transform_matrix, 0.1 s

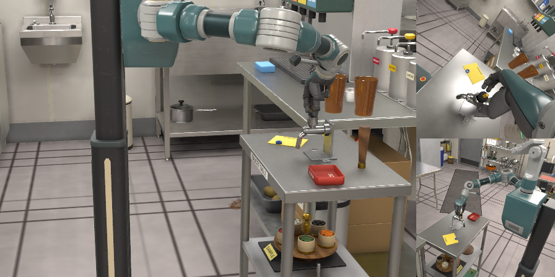R 506 -15 146, -1 0 -100, -10 100 0, 34, tips 15 22 124, 23 71 125, 6 71 125, -9 40 66, -21 39 59. Base. Camera 115 -1923 652, 4 95 -30, 100 -4 1
matrix: -0.995 -0.098 -0.006 0.506 -0.098 0.995 0.000 -0.015 0.006 0.001 -1.000 0.146; gripper: 0.034; thumb: 0.015 0.022 0.124; index: 0.023 0.071 0.125; middle: 0.006 0.071 0.125; ring: -0.009 0.040 0.066; little: -0.021 0.039 0.059
base: 0.000 0.000 0.000

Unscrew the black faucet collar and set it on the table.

matrix: -0.991 -0.133 -0.007 0.506 -0.133 0.991 0.001 -0.015 0.007 0.002 -1.000 0.146; gripper: 0.019; thumb: 0.015 0.029 0.124; index: 0.023 0.067 0.125; middle: 0.006 0.066 0.125; ring: -0.010 0.040 0.066; little: -0.021 0.038 0.059
